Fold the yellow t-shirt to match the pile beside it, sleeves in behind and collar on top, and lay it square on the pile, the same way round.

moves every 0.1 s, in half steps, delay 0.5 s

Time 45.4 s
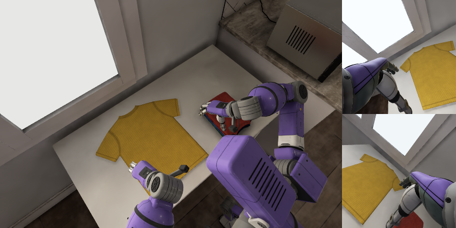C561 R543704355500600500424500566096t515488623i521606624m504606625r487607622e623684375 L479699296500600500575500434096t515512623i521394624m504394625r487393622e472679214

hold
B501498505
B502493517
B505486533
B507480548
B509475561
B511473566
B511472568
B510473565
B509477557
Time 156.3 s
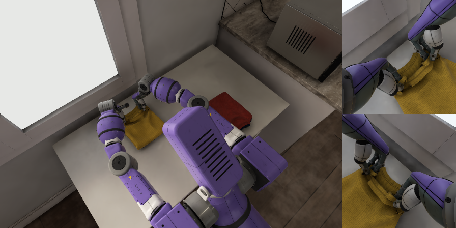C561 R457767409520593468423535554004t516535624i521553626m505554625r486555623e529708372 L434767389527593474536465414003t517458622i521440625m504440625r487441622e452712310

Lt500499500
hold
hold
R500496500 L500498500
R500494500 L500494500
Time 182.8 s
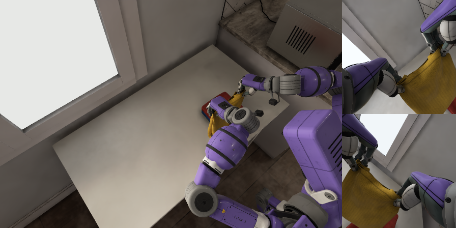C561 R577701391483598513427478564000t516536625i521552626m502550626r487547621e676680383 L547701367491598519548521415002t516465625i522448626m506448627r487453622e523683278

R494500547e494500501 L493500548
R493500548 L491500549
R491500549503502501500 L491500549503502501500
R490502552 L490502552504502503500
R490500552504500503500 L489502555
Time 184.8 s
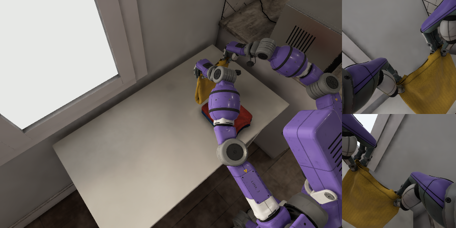C561 R567704442479596518430473566000t516536625i521552626m502550626r487547621e657686384 L536704419487596524544527414002t516465625i522448626m506448627r487453622e555685314

R497512504 L499514503
R499510503 L496510502
R498510501 L499508503
hold
hold
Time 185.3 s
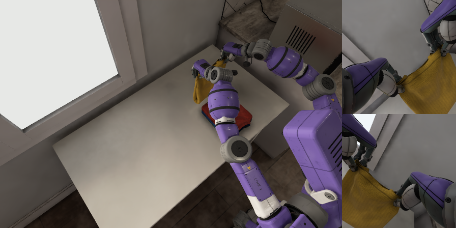C561 R565708444479596518430473566000t516536625i521552626m502550626r487547621e656688385 L534708421487596524544528414002t516465625i522448626m506448627r487453622e557686316

hold
hold
hold
hold
hold
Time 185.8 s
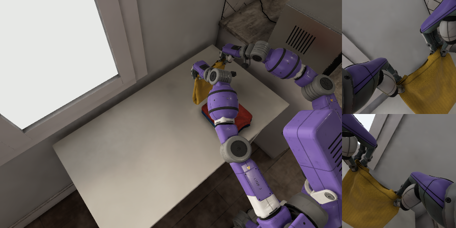C561 R565710445479596518431472566000t516536625i521552626m502550626r487547621e656689385 L534710422487596524544528414002t516465625i522448626m506448627r487453622e557687316

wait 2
L499502498
R502504499 L501506497
R503510496 L503510496
R505518493 L504516494
R509518491 L506518490
R511514486 L511514486
R513508482501500502500 L513508482501500502500
R517504476 L517504476
R521502474 L520502472e468492471
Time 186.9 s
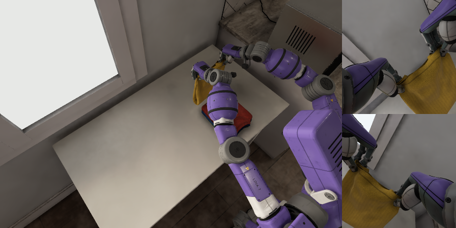C561 R565712444479596518431472566000t516536625i521552626m502550626r487547621e657690385 L534711421487596525544528414002t516465625i522448626m506448627r487453622e554688314

R522500473500500500500e536492500 L522502471502500499500e471486474
R522500473503500501500 L522502473e474490475
R522500471 L522500473501500502500e479496479
R521508474 L521506474
R520508477500500500500 L519506475501500502500
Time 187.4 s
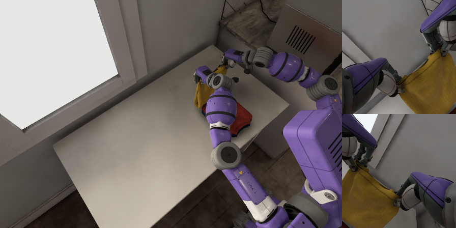C561 R569714439478596519431471566000t516536625i521552626m502550626r487547621e665691386 L538714416486596525544529415002t516465625i522448626m506448627r487453622e545689309

R519506475501500502500 L519506475503500501500
R521510474501500502500 L519510475
R521512474503500501500 L519512475500500500500
R519512475503500501500 L520514477501500502500
R518512478501500502500 L520514477
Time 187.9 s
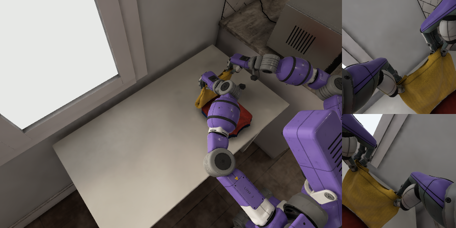C561 R575715432478595520431470566000t516536625i521552626m502550626r487547621e675691386 L544715409485595526543531415002t516465625i522448626m506448627r487453622e539687303

R518514478501500502500 L518514478503500501500
R518516478501500502500 L518516478503500501500
R518518478503500501500 L518518478502500504500
R516518479503500501500 L518518478e494498492
R516518479501500502500 L516518479503500501500
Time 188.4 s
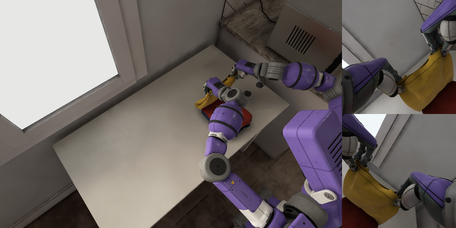C561 R580718426476594522432467565000t516536625i521552626m502550626r487547621e683693385 L549718402483594528543533416002t516465625i522448626m506448627r487453622e535689299

R516520479501500502500 L514518479503500501500
R516520479503500501500 L516520479503500501500
R517522480503500501500 L517522480501500502500
R517522480502500504500 L517522480501500502500
R514522479502500504500e519502493 L514522479502500504500
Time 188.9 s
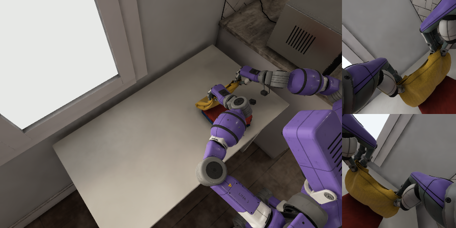C561 R585723420474594524432465565000t516536625i521552626m502550626r487547621e689696384 L554723397482594530543535417002t516465625i522448626m506448627r487453622e533690296

R514522479e521502492 L514522479504500503500
R515520481503500501500 L515522481
R515524481 L513524482501498502500
R515524481501500502500 L513524482
R513524482502500504500 L515524481503500501500
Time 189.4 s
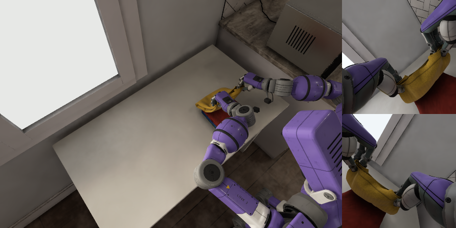C561 R589728414472592526433462564000t516536625i521552626m502550626r487547621e695699382 L558728391480592532542538418002t516465625i522448626m506448627r487453622e531693295

R513524482504500503500 L515524481504500503500
R513524482 L514524484
R514524484503500501500 L514524484503500501500
R514524484 L513526482504500503500e501510502
R513526482504500503500 L512526483504500503500
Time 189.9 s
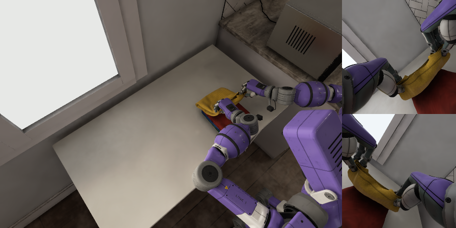C561 R593734409471591528434459563000t516536625i521552626m502550626r487547621e700701380 L562734386478591534542540419002t516465625i522448626m506448627r487453622e530696294

R514526484 L513524485504500503500
R512526483504500503500 L513526485
R510524484504500503500 L513526485502500504500
R511524486504500503500 L511524486502500504500
R507520488e510528493 L510518488504500503500
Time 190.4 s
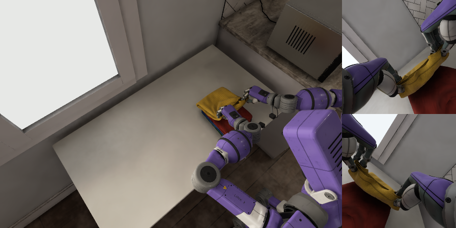C561 R597741405469590531435457562000t516536625i521552626m502550626r487547621e704704378 L566741382476590537541544420002t516465625i522448626m506448627r487453622e530700294

R505514491501500502500e507538492 L505512493
R502510495e506550490 L504512496
R499508494501498502500e505560487 L504510496
R504510494501500502500e508570480 L504510496503500501500
R500508491503498501500e500588473 L504510494
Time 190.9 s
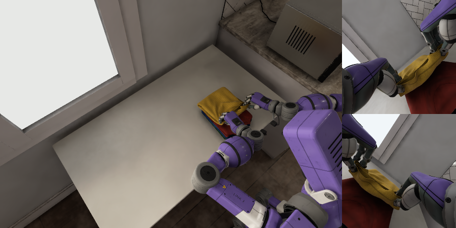C561 R600747401467588534436453561000t516536625i521552626m502550626r487547621e707709377 L569747378474588539540547421002t516465625i522448626m506447627r487453622e530704295

R497510490504498503500e489616459 L505512493501500502500
R510518497503502501500e489626443 L505516493501500502500
R517518503503504501500e492600444 L504514496
R513512503503504501500e491564460 L503508496503500501500
R504504500e492532479
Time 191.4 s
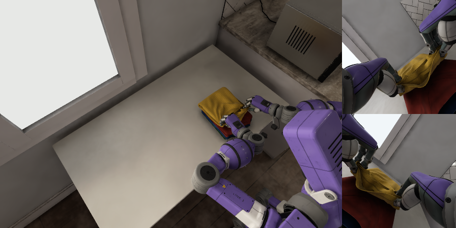C561 R600750399466588534436452560000t516536625i521552626m502550626r487547621e708726372 L570750376474587541539549422002t516465624i522448626m506447627r487453622e531706296

hold
L500502500
hold
hold
hold
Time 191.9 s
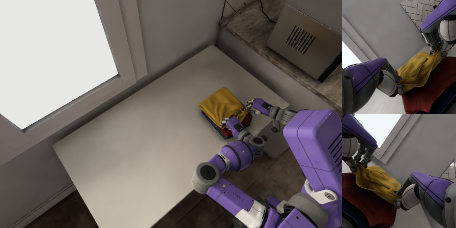C561 R602753398465587536437450559000t516536625i521552626m502550626r487547621e706748361 L571753375473586542539550423002t516465624i522448626m506447627r487453622e531708296

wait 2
R501502497e495516489 L502502499
R503504496e488534477 L503502496
R502506495501500502500e482550464 L504506494501500502500
R504506494e475558454 L504508494
R504506494501500502500e472558452 L505508493501500502500
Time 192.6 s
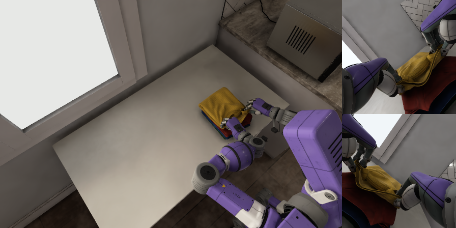C561 R602753398465586536437450560000t516536625i521552626m502550626r487547621e706748361 L571753375473586542539550423002t516465624i522448626m506447627r487453622e531709296

R506508495503500501500e468556449 L505508493
R506508495503502501500e468550449 L504508496503498501500
R505508493e469542451 L504508496
R504506496e474532461 L505508493501500502500
R503506496503500501500e482520473 L504508494
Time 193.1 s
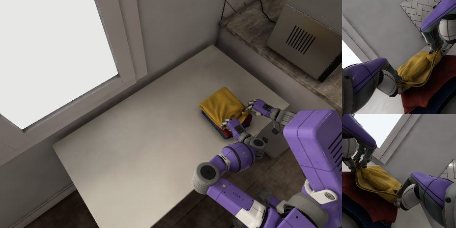C561 R603754397464586537438449559000t516536625i521552626m502550626r487547621e701761351 L572755374471586543538551423002t516465625i522447626m506447627r487453622e531709296

Re492512484
R502502499500500500500
hold
hold
hold
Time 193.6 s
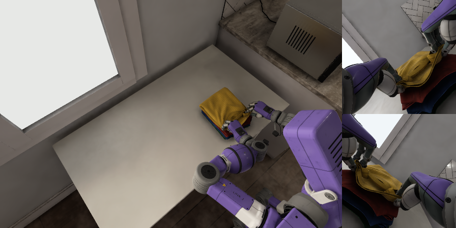C561 R604756395463585538439447558000t516536625i521552626m502550626r487547621e694771340 L573756373470584545538554424003t516465625i522447626m506447627r487453622e532711297

hold
Lt503466484
R500500500t503529488i498481492m503493496r500504501 Lt502472488i497519492m498509495r500496501
R500498500499500498500t500506497i500503500m502509500r499515502e509490513 L501504497497500499500t500493497i499497500m498493499r499482502
Rt499484500i500522500m501521500r499524501e514484520 L501502497t499517500i500479499m499482499r499471501
R500496500497500499500t499477500i500527500m501527500r500524500e513484518 L502500499496500497500t499523500i500475499m500478500r500473499
R501494497497500499500t500476500i499525497m501522499r501515499e512484519 L500496500t499525500i498477498m500483499r501485498
R501496497t500481499i499513497m501511499r501510499e512484519 L501496497t499522500i498488499m500489499r501493499
R502496499t500485499i499503499r500506499e512486516 L501496497497500499500t500518499i499497499m500495499
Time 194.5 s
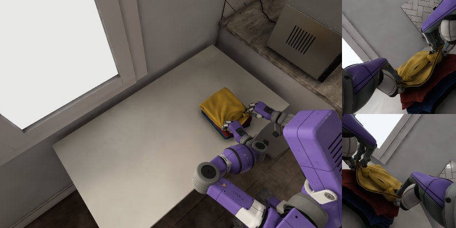C561 R604756395464585538438447559002t516536625i522553626m503553626r487553622e694770340 L573756372470584544538553424004t516464624i523445627m504444627r487447623e532711297

R502494499497500499500e511484517 L501496497t500514499i500501500m500498500
R501494497496500497500t500493500 L501496497497500499500
R501492497496500497500t500505501i500498501m500498500r500496500 L501494497496500497500
R503490496496498496500t501518500i500493500m500496500r500495500 L503490496495500494500t500503501
R503486496492498493500t501528497i500488499m500493499 L503486496492500493500t500493501e496482497
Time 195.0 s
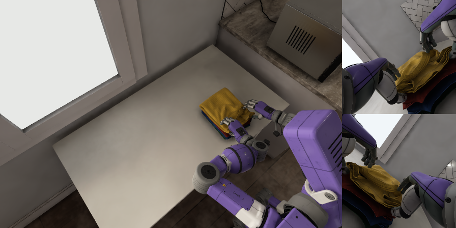C561 R604755395464586537438449559055t515512623i521582625m504581625r487579622e698766345 L574754372471586543539551423054t515488624i521418625m504420625r487420622e532710297

R504484496489500492500t501525495i500487497m500492498r500496500e494478537 L503484496489502492500t500491501
R504484496489500492500t500513498i500491499m500493499r500493500e497472539 L503484496489502492500t500492501
R503484496489500492500t500501501i500497500m500495500r500492500e497470539 L504484496489500492500
R503482496489500492500t499495502m500497501r500493500e495468540 L503482496489500492500t500498500
R502482499488498490500t499482503i500511501m500507501r500507500 L500480500488500490500
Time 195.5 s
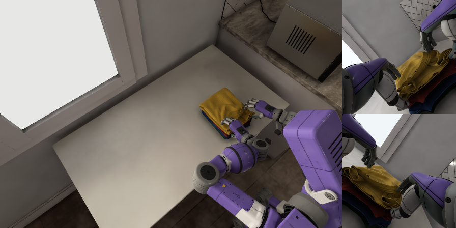C561 R605752394468589533436454561037t516524623i521574625m504576625r487576621e697763350 L574752371475589539541546421060t515495624i521420625m504419625r487419622e531708296

R499480503486498489500t499479502i500515501m500512501r500512500 L498480501488502488500
R497480504486498489500r500512500 L499480503486502489500
R497480504486498489500e477464538 L497478504486502489500
R496478504485500487500t500498500m500501500e484454544 L496478506486500489500
R496476506485500487500 L494478505485500487500
